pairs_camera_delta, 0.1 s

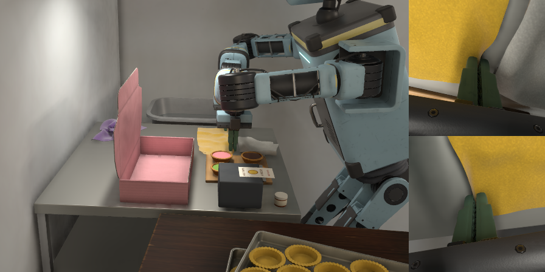R 86 -32 1720, -4 93 35, -100 -2 -7, 2. L 94 37 1535, -3 94 35, 100 1 6, 2. Base. Camera 580, 3 -94 -35

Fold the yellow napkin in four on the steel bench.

R: position x=-1 y=-11 z=-3 rotation rx=-0.1 ry=+0.0 rz=-0.1 grip=-2 | L: position x=-2 y=-11 z=-3 grip=-1
